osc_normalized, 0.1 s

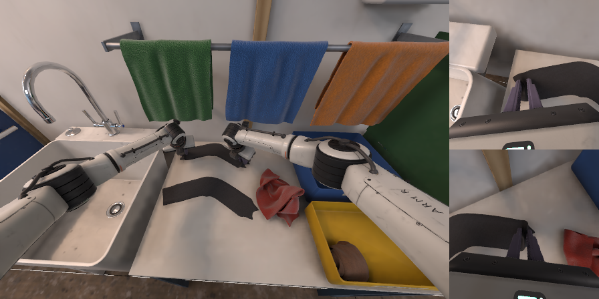R 633 -94 798, 32 -25 -91, -62 -78 0, 14. L 686 213 799, 47 13 -87, 27 -96 0, 16. Base. Head 0 45. Camera 151 0 1358, 71 0 -71, 0 -100 0

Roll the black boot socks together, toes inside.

[0.005, 0.006, 0.000, 0.000, 0.000, 0.000, 0.83, -0.001, -0.007, 0.000, 0.000, 0.000, 0.000, 0.80, 0.000, 0.000, 0.000, 0.000, 0.000]
